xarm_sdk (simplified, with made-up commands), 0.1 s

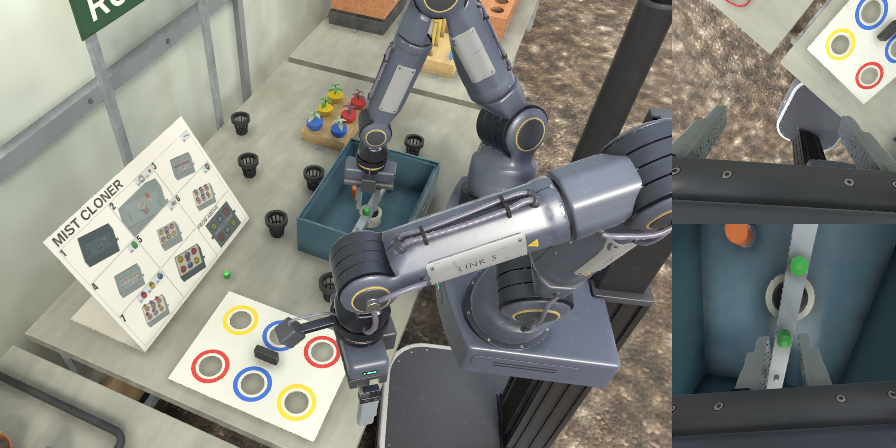R 341 -180 91, 1 0 -100, -100 1 -1, 27. L 320 401 325, 0 0 -100, 35 -94 0, 110. Base. Camera 312 792 1025, 7 -69 -72, -99 -13 3
right.set_servo_cartesian([340.7, -179.8, 91.2, -179.7, 0.0, -90.6])
right.set_gripper_position(208)
left.set_servo_cartesian([320.4, 400.7, 324.9, 180.0, -0.1, 20.3])
left.set_gripper_position(850)
base.move(0.0, 0.0, 0.0)

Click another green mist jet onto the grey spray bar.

right.set_servo_cartesian([340.5, -179.2, 96.8, -179.7, -0.1, -90.6])
right.set_gripper_position(0)
left.set_servo_cartesian([319.7, 400.8, 324.9, 180.0, -0.1, 20.3])
